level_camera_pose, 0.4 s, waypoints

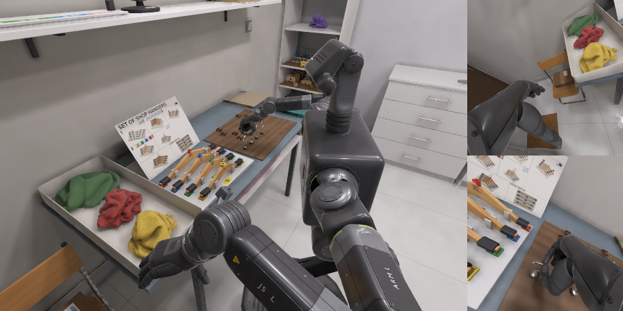R 67 711 1226, -13 97 -18, -83 -1 55, 0, tips 18 38 106, 19 52 108, 7 44 74, -10 40 66, -21 39 59. L -117 511 298, 0 100 0, 98 0 -18, 96, tips 15 12 123, 21 -106 124, 4 -106 125, -13 -107 122, -28 -104 102. Base. Camera 806, 0 57 82, 100 0 0
R517678556487597482417499555000t500500500i500500500m500500500r500500500l500500500 L471628324500600500598500482096t500500500i500500500m500500500r500500500l500500500 B500500500

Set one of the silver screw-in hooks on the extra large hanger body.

R516678556t500505498i501495497m500500495r500500495l501501496
